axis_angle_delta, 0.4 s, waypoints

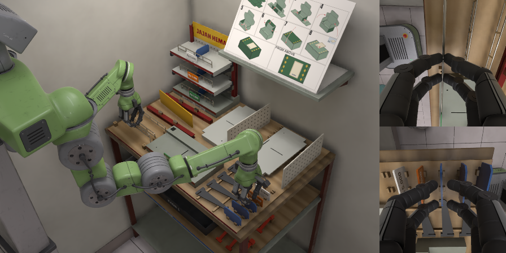R 514 -430 928, 0 -1 -100, -100 8 0, 13, tips 18 -14 146, 18 15 146, -18 14 146, -18 -14 147. L 503 159 970, 0 1 -100, 100 -8 0, 0, tips 18 8 146, 18 -7 146, -18 -7 146, -18 7 146. Base. Camera -279 -987 2062, 53 55 -64, 68 -73 -6

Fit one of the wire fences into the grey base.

right position: 0.1 -0.1 -0.2; rotation: -0.09 -0.39 -0.92 0.1; gripper: 1.3; thumb: 0.0 0.0 0.0; index: 0.0 0.1 0.0; middle: 0.0 0.0 0.0; ring: 0.0 0.0 0.0
left position: -0.1 -15.3 1.3; rotation: -0.64 0.75 -0.17 0.3; thumb: 0.0 -0.9 -0.4; index: 0.0 1.3 -0.6; middle: 0.0 1.3 -0.6; ring: 0.0 -1.3 -0.6
